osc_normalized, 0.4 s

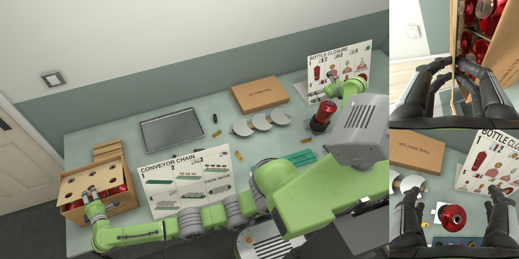R 553 -374 267, 64 -14 -75, 13 -95 29, 126, tips 18 -74 147, 18 74 147, -18 74 147, -18 -74 147. L 383 825 254, 91 24 -32, -33 -3 -94, 0, tips 18 7 146, 18 -7 146, -18 -8 146, -18 6 146. Base. Camera -169 476 1297, 56 -13 -82, -30 -95 -6

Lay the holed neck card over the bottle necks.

[0.000, 0.000, 0.000, 0.000, 0.000, 0.000, -1.00, 0.000, 0.000, 0.000, 0.000, 0.000, 0.000, 0.000, 0.000, 0.000, 0.000, 0.000, 0.000, -0.004, 0.003, -0.022, 0.005, -0.020, 0.000, 1.00, 0.003, 0.105, 0.058, 0.000, -0.115, 0.053, 0.000, -0.137, 0.077, 0.000, 0.137, 0.084, 0.000, 0.000, 0.000]
